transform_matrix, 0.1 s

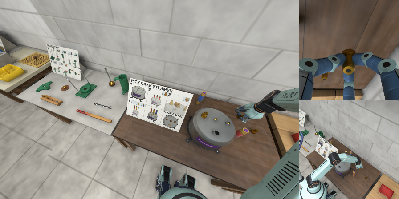R 537 -242 120, 23 -10 -97, 95 -19 24, 13, tips 0 -15 146, 12 7 146, -13 7 146. Base. Camera 44 234 723, 56 20 -81, 34 -94 0
matrix: 0.212 0.950 0.229 0.537 0.976 -0.194 -0.097 -0.242 -0.048 0.244 -0.969 0.120; gripper: 0.013; thumb: 0.000 -0.015 0.146; index: 0.012 0.007 0.146; middle: -0.013 0.007 0.146
base: 0.000 0.000 0.000

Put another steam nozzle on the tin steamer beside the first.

matrix: -0.171 0.935 0.310 0.536 0.969 0.217 -0.120 -0.226 -0.180 0.279 -0.943 0.150; gripper: 0.001; thumb: 0.000 -0.002 0.138; index: -0.004 -0.003 0.135; middle: 0.005 -0.003 0.135
